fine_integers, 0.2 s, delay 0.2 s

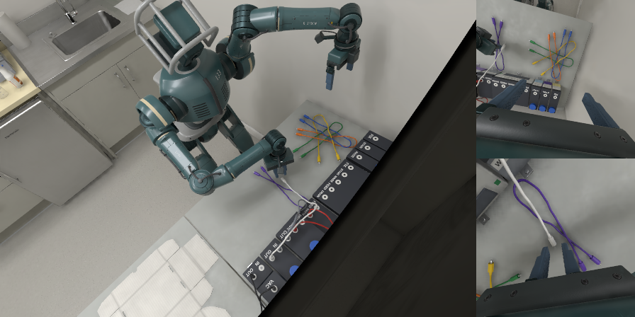R 452 14 68, 9 -6 -99, -46 -89 1, 25. L 478 322 372, 0 0 -100, 0 100 0, 110. Base. Camera 842 -365 1039, -50 27 -82, 69 70 -19
45156,1412,6808,30140,-7405,1630,2462,47832,32233,37233,20,31401,21,11000,0,0,0

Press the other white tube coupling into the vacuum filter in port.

45377,1516,6334,30409,-6783,1142,2462,47825,32247,37223,19,31403,10,11000,0,1,0
